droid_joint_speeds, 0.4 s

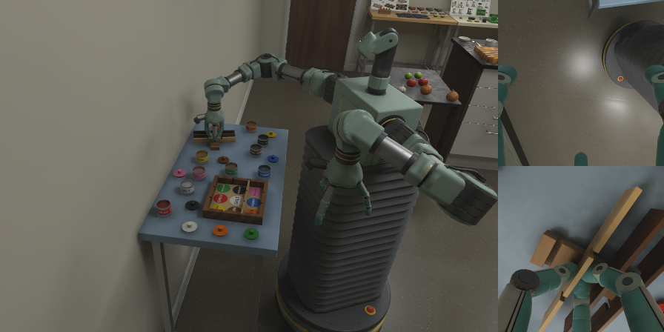R joints 91 65 -103 88 -117 93 -84, 487 -454 33, 0 -1 -100, -17 -99 1, 1, tips 0 -12 146, 6 4 145, -5 4 146. L joints 129 72 -100 125 -113 133 -83, 329 352 265, 0 0 -100, 0 -100 0, 142, tips 0 82 147, 71 -41 147, -71 -41 147. Torso joints 330. Base. Camera 795 1010 908, -26 -78 -57, -96 29 4

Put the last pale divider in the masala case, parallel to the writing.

[0.04, 0.00, 0.00, 0.01, 0.00, 0.05, -0.02, 0.76, 0.000, 0.004, -0.004, -0.008, -0.005, -0.011, 0.009, -0.006, -0.015, 0.00, 0.00, 0.00, 0.00, 0.00, 0.00, 0.00, 0.00, 0.000, 0.000, 0.000, 0.000, 0.000, 0.000, 0.000, 0.000, 0.000, 0.000, 0.000, 0.000, 0.000]
